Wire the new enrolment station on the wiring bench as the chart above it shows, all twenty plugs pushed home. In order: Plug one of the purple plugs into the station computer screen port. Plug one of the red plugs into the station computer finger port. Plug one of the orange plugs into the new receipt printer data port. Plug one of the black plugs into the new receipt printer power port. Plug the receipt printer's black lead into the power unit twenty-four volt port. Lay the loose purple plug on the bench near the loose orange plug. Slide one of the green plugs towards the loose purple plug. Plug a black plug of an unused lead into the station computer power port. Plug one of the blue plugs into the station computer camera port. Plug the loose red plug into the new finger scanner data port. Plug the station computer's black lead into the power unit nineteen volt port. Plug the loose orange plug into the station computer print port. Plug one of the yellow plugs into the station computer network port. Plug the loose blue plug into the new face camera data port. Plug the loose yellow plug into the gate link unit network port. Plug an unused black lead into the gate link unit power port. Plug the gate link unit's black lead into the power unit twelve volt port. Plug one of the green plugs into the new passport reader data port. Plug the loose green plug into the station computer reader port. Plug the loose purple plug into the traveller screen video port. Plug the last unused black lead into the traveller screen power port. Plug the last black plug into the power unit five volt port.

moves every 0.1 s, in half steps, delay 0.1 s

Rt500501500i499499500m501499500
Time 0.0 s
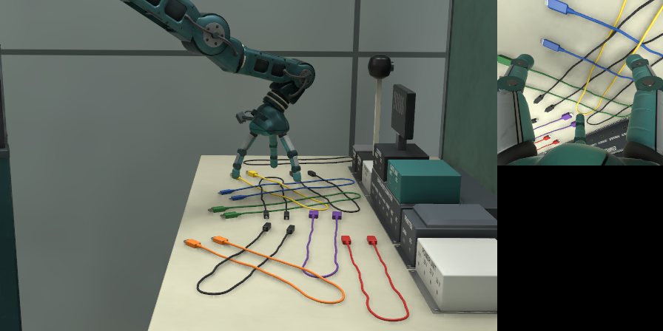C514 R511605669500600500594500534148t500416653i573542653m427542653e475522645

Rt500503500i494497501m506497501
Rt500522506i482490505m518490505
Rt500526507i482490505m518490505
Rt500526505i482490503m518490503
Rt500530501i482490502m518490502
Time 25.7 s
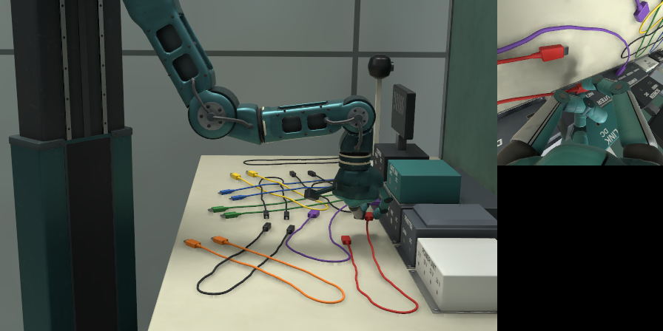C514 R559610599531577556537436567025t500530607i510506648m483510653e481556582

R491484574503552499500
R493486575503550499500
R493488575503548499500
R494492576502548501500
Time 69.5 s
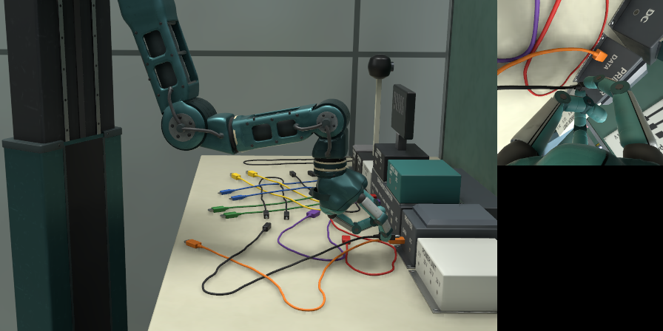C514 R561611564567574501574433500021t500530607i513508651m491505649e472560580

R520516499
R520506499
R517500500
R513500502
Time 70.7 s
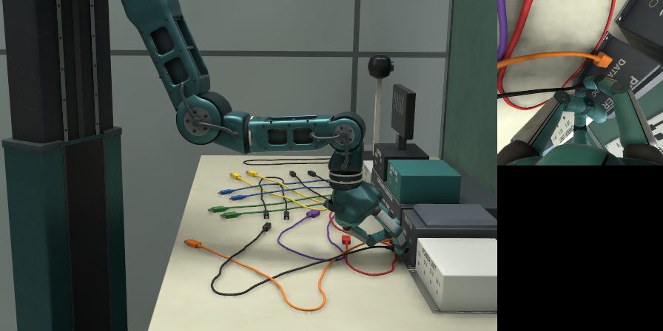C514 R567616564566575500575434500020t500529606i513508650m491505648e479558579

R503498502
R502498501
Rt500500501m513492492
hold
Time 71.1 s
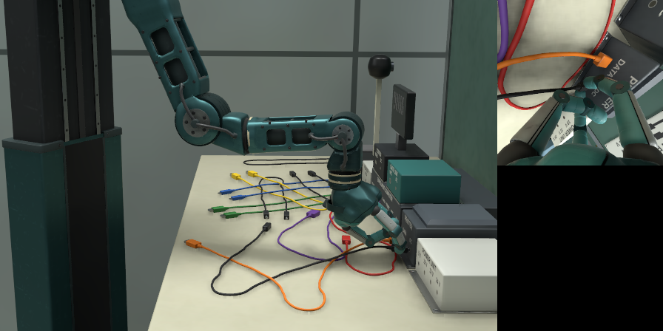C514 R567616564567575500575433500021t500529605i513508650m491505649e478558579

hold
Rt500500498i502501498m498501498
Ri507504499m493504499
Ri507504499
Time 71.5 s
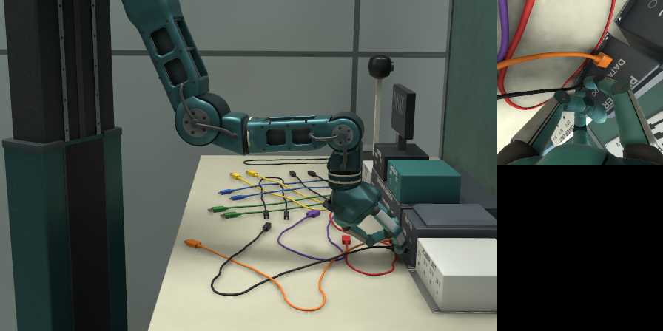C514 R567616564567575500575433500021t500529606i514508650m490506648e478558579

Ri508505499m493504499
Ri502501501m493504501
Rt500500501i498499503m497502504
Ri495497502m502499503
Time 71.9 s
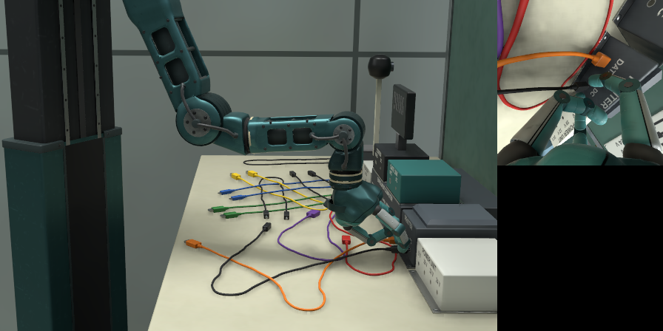C514 R568615564567574500574433500033t500529604i521512649m482510647e478558579

Rt500500502i497498502m503498502
Rt500500502i498499501m502499502
hold
hold
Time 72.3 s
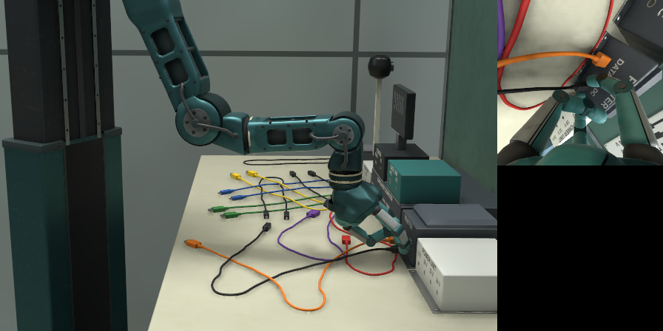C514 R568616564567574500574433500030t500529606i518510652m483510652e478558579

hold
R496502499501500503500
R488504499499500504500
R488506499499500504500
R490506500501500503500
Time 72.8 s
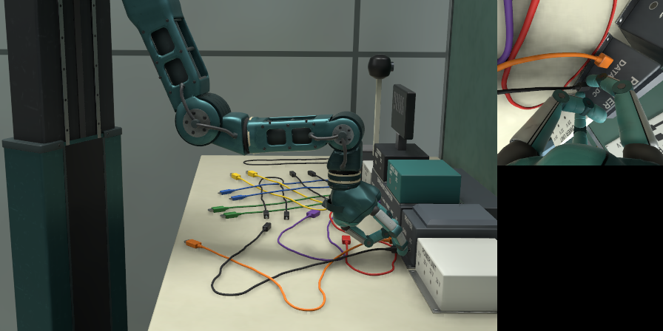C514 R566616564565576500576435500030t500529607i517510652m483510652e478558579

R494502501501500503500
hold
hold
R501500498
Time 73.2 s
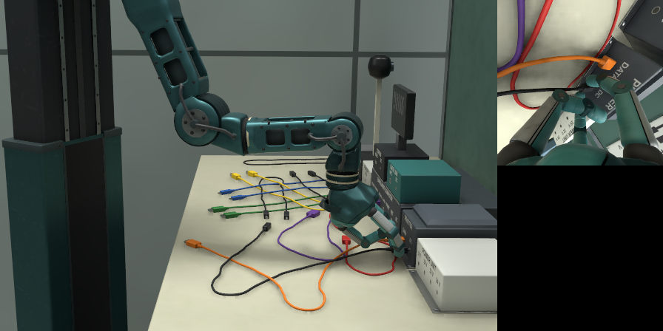C514 R565617564564577500577436500030t500530606i517510652m483510652e478558579

Ri492496501m507496501
Ri485491492m515491492
Ri485491492m515491492
Ri485491491m515491491
Ri485491491m515491491
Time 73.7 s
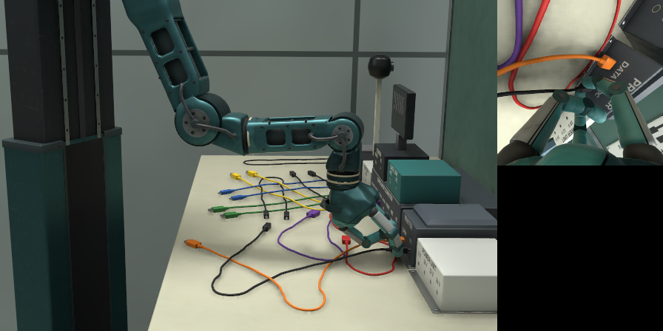C514 R566617564564577500577436500021t500529607i512507651m488507651e478558579

hold
Rt500500499i485492490
R497500501
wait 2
R510500500
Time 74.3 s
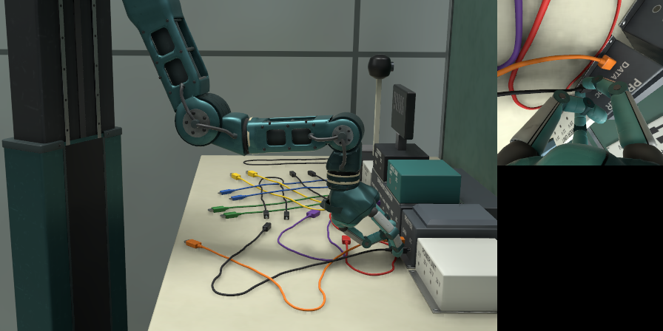C514 R565617564564577500577436500021t500529606i511507651m488507651e478558579

R522498500
R526496501
R526494501
R526496501t500499498
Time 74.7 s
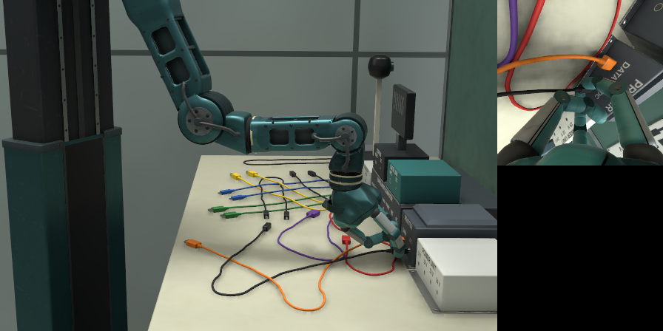C514 R566617564563577500577437500020t500529606i511506650m489507651e480557579

R528496502
R526496501
R520498499
Rt500501501
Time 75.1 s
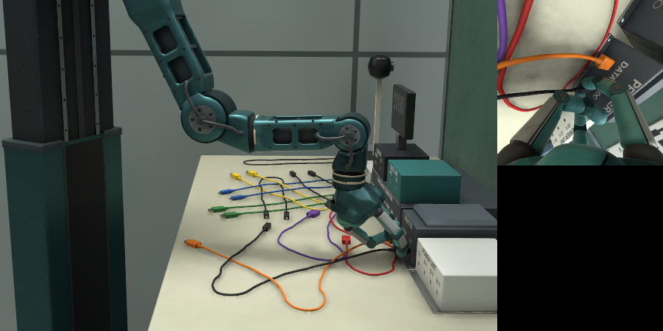C514 R568617564563577500577437500020t500528604i511506650m489506650e481557579

R517498500
R510498500
R500498500
R500498500
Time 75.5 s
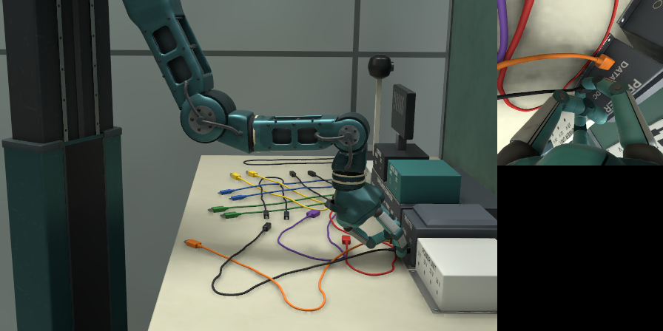C514 R567617564564577500577436500020t500529605i511507650m489506650e481557579

hold
hold
Rt500499499i502501499m498501499
Ri507504499m493504499
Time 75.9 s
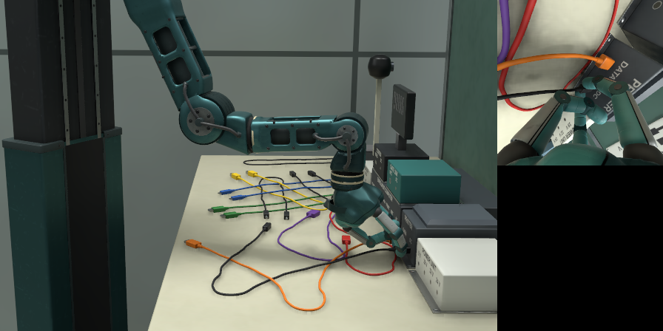C514 R567617564564577500577436500021t500529605i511507650m489507651e480557579

Ri507504499m493504499
Rt500500501i507504499m493504499
Ri504502501m496502501
Rt500501502i500500502m500500502
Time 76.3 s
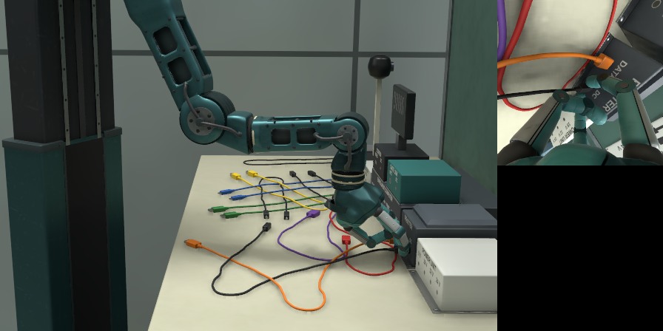C514 R568617564564577500577436500030t500529604i518510649m482510649e480557579

Rt500501502i498499503m502499503
hold
hold
hold
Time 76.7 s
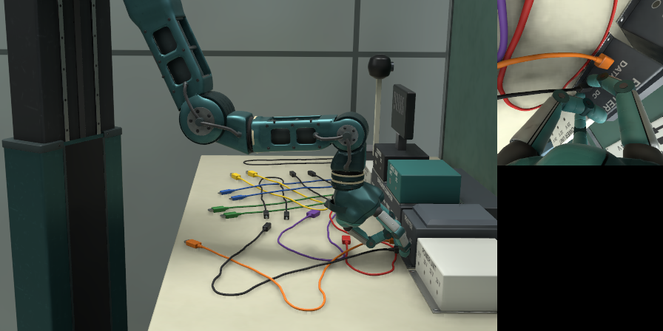C514 R568617564564577500577436500031t500530606i518511652m482510652e480557579

R492482502
R487464505499498497500
R478446521498486489500
R470436537495474479500
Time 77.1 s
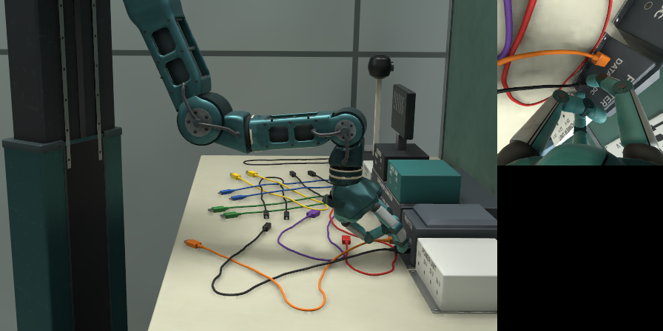C514 R566613564565576500576435501030t500530607i517510652m483510652e478558579

R457424553490464472500
R446416562487458469500
R433418566488456472500
R426424566487454477500
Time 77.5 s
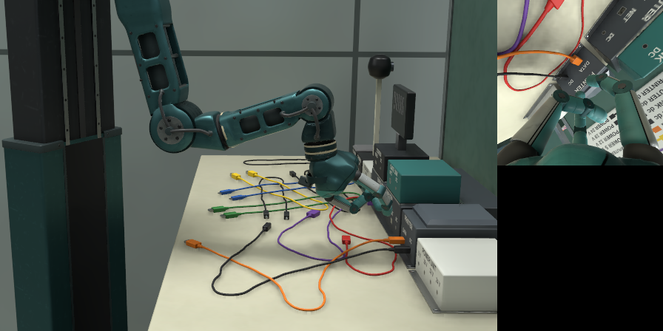C514 R558598574575565512562424521030t500530606i517510652m483510652e463563583

R418440567486450481500
R411458570485448487500
R408492571484444499500
R409522566486442510500
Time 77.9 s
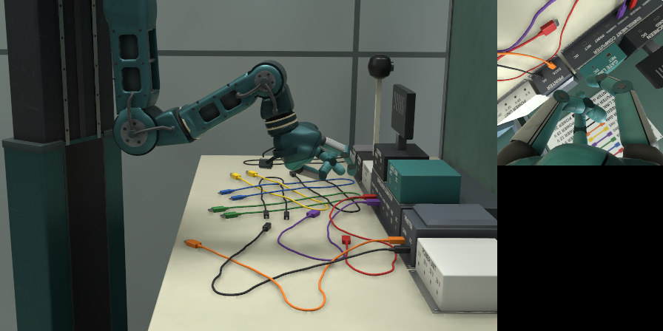C514 R542585588576557532540421546030t500530607i517510652m483510652e445565587

R416554556489444519500
R424572548492448526500
R432580539495456528500
R439574529498462528500
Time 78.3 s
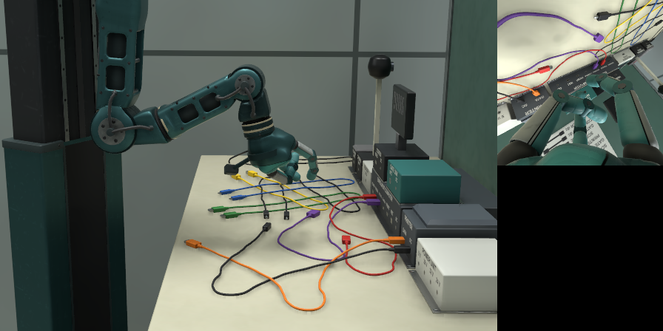C514 R524594601552568552527429565030t500530606i517510652m483510652e436564588

R447564522499468526500
R457550517500474522500
R468538512499482516500
R476526508499488512500
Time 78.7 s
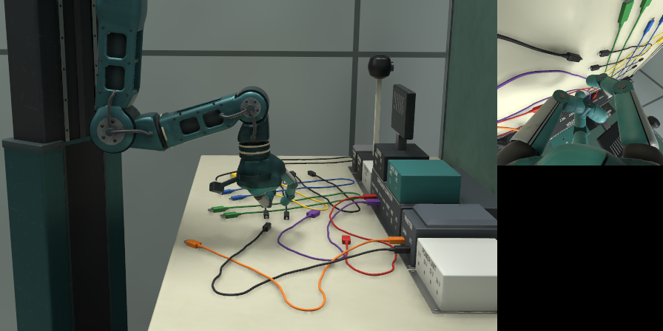C514 R512608606526575561523434572030t500530607i517510652m483510652e436564587

R486514503
R494504501
hold
hold
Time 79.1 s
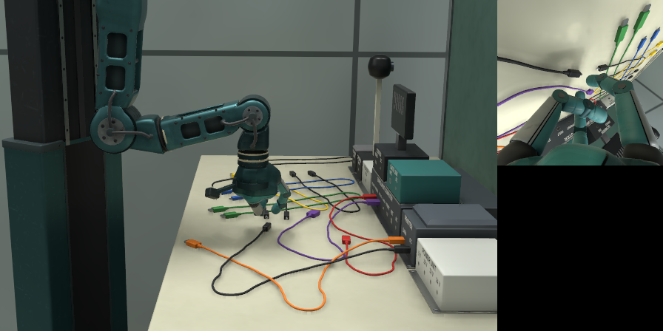C514 R508612607519576562522436573030t500530607i517510652m483510652e436564587

R500514500
R499526497500502500500
R498534499
R498532499500502500500
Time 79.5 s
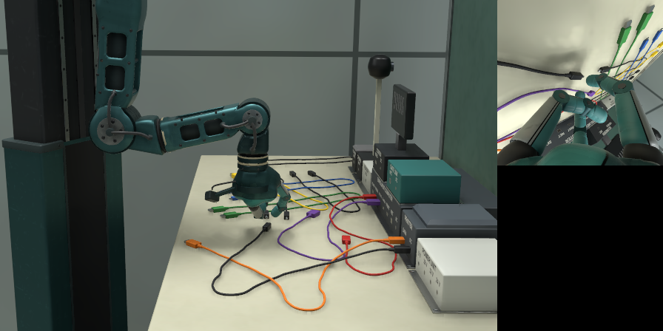C514 R508614607519577562522436573030t500530606i517510652m483510652e435564587

R498528499
R501520498
R500510500
hold
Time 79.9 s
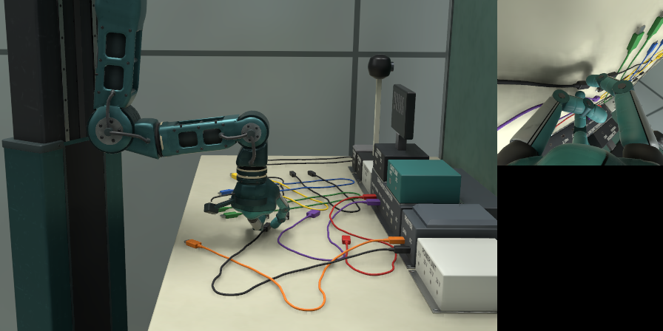C514 R508620607519576562523436573030t500530607i517510652m483510652e435564587

hold
hold
Ri488493496m512493496
Ri485491492m515491492
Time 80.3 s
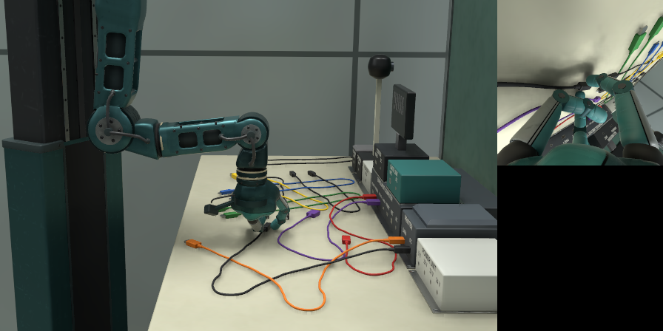C514 R508620607520577561523436573030t500530606i517510652m483510652e435564587

Ri485491491m515491491
Ri485491491m515491491
Ri485492491m515492491
Ri485492491m515492491
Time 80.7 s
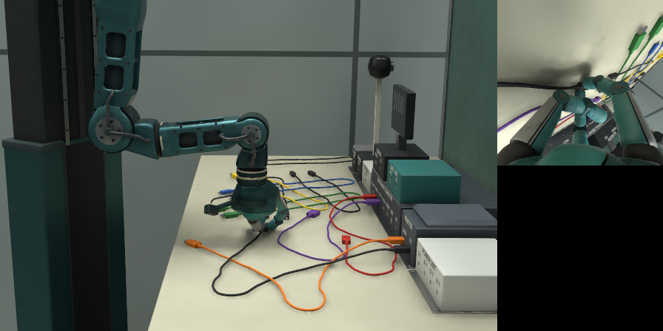C514 R508620607519577561523436573021t500530607i512507650m489507650e435564587

hold
Rt500499498
Rt500499497
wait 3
R502482497
R507468490500502500500
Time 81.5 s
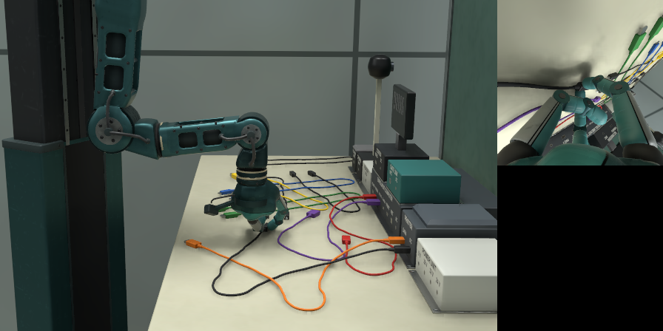C514 R508620607519577561523436573020t500529604i512507650m489507650e435564587

R519466465500514500500
R534476436500526500500
R548482412500534500500
R554486399500540500500
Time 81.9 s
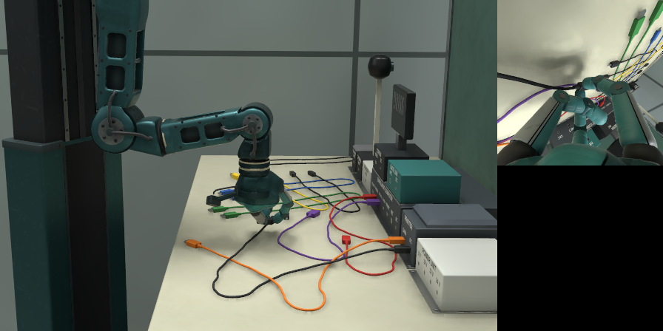C514 R512614600525576559529436571020t500529604i512507650m489507650e437564588

R558488394500542500500
R557488391500542500500
R557488391500542500500
R559488392500542500500
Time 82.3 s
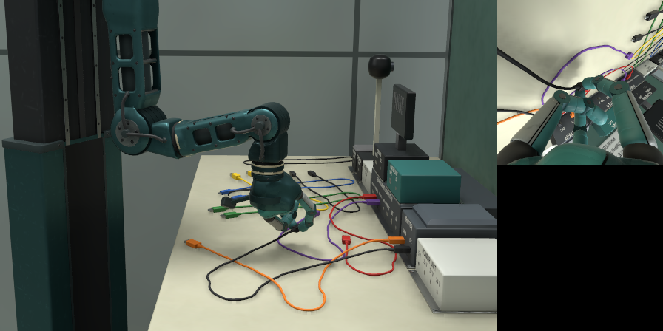C514 R523612579541576551548435559020t500529604i512507650m489507650e448564586

R559488395498542499500
R560488394498542499500
R559488395500542500500
R560486394500542500500
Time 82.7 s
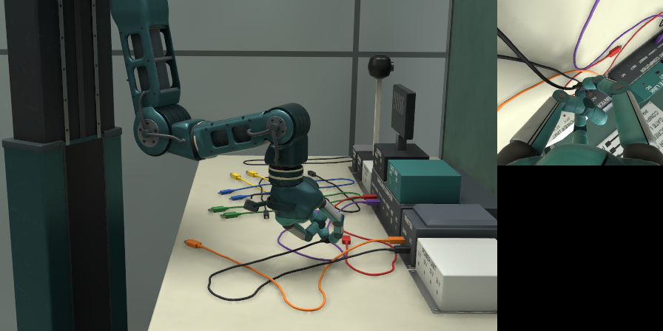C514 R536609556554576537563434542020t500529604i512507650m489507650e461563578

R559488395497542501500
R558488397497542501500
R554488406500540500500
R550488416498536499500
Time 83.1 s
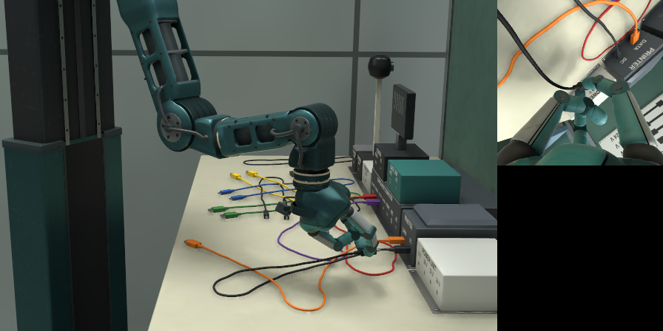C514 R549607534562576519572435522020t500529604i512507650m489507650e473558567

R541490429498530499500
R535492442498524499500
R526494455500518500500
R519496469500512500500
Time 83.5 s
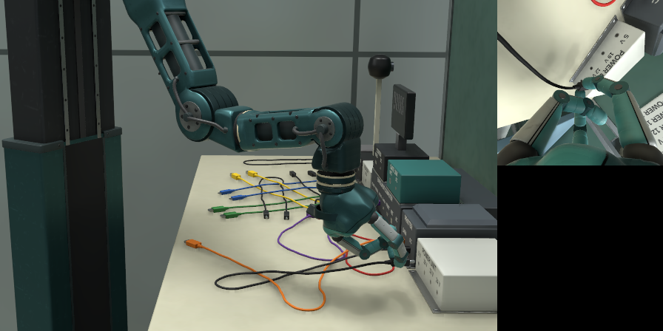C514 R558605519566575505575434506020t500529604i512507650m489507650e482552558

R510498482
R503498495500502500500
hold
hold
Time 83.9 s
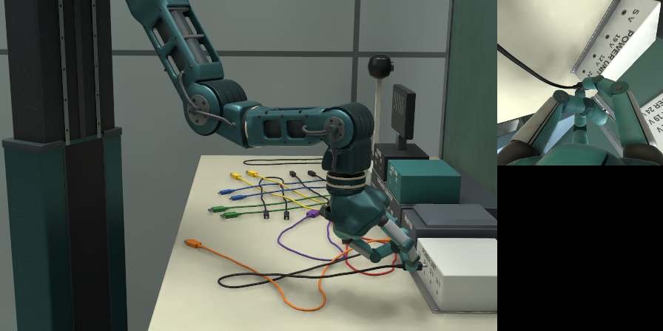C514 R560604514566575502575434502020t500529604i512507650m489507650e485549555

R502518501
R502534501
R503544502497500501500
R506544502
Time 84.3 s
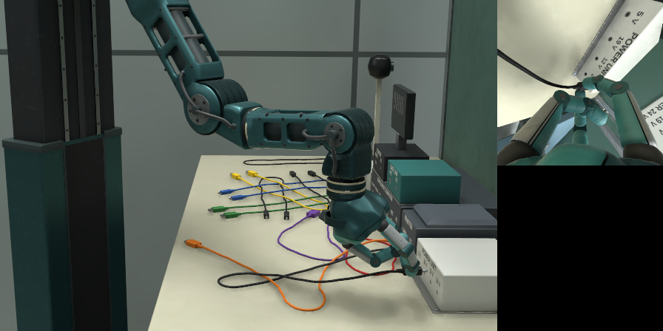C514 R561608514566575502575434501020t500529604i512507650m489507650e485549555

R512536501
R514524500
R514512500
R514506500
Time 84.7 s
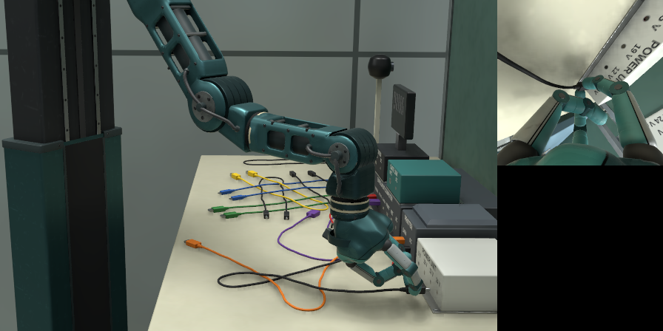C514 R563615514566575501575434502020t500529604i512507650m489507650e487547555

R514500500
R513500502
R514500500
R517500500
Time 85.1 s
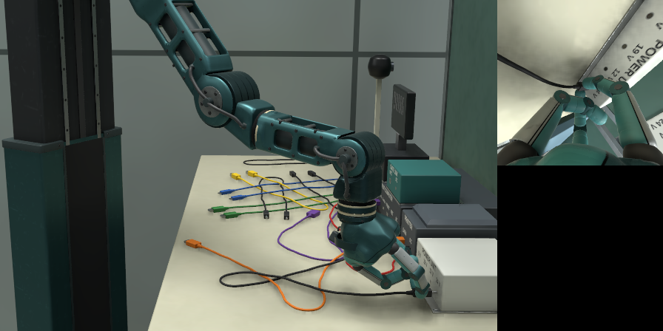C514 R565616515566575501575434502020t500529604i512507650m489507650e490545554

R522500500
R526498501
R529498500
R530500501t500500502
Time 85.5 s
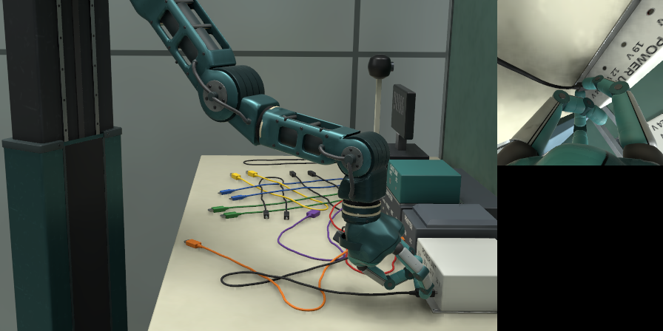C514 R567616514565576501576435502020t500529604i511506649m489506650e493542552

R526500501
R519498501t500501503
R510500500t500501501
R500500500t500500498
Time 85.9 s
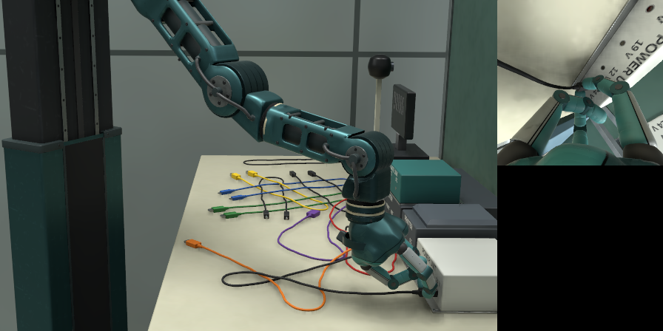C514 R568616514565576501576435502020t500529606i511507649m489506649e494541552

R500500500
hold
hold
hold
